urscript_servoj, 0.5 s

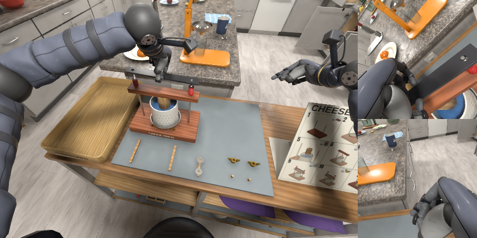R joints 30 49 -5 110 52 -74 68, 598 -321 269, 36 59 -72, 85 -52 0, 0, tips 21 44 80, 17 47 124, 6 43 75, -10 40 66, -22 39 60. L joints 92 30 -77 102 60 -89 55, 574 76 279, 1 12 -99, -98 21 2, 15, tips 17 -26 107, 17 -66 108, 6 -45 63, -10 -43 56, -22 -41 51. Torso joints 692. Base. Head 2 51. Camera 127 3 598, 63 2 -77, 4 -100 0
servoj([0.5264, 0.8619, -0.0815, 1.9250, 0.8998, -1.2881, 1.1867]) # right
rq_move(255) # right
set_thumb([0.021, 0.044, 0.080]) # right
set_index([0.017, 0.047, 0.124]) # right
set_middle([0.006, 0.043, 0.075]) # right
set_ring([-0.010, 0.040, 0.066]) # right
set_little([-0.022, 0.039, 0.060]) # right
servoj([1.5971, 0.5193, -1.3432, 1.7848, 1.0496, -1.5585, 0.9591]) # left
rq_move(216) # left
set_thumb([0.017, -0.026, 0.107]) # left
set_index([0.017, -0.066, 0.108]) # left
set_middle([0.006, -0.045, 0.063]) # left
set_ring([-0.010, -0.043, 0.056]) # left
set_little([-0.022, -0.041, 0.051]) # left
set_torso([0.692])
set_base([0.000, 0.000, 0.0000])
set_head([0.0377, 0.8839])

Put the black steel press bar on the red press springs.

servoj([0.5250, 0.8626, -0.0801, 1.9272, 0.9000, -1.2883, 1.1876]) # right
set_index([0.017, 0.048, 0.125]) # right
servoj([1.5878, 0.5222, -1.3418, 1.7869, 1.0478, -1.5609, 0.9765]) # left
rq_move(255) # left
set_thumb([0.017, -0.038, 0.102]) # left
set_index([0.019, -0.055, 0.103]) # left
set_middle([0.006, -0.045, 0.062]) # left
set_little([-0.021, -0.041, 0.051]) # left
set_base([0.000, 0.000, -0.0003])
set_head([0.0393, 0.8832])
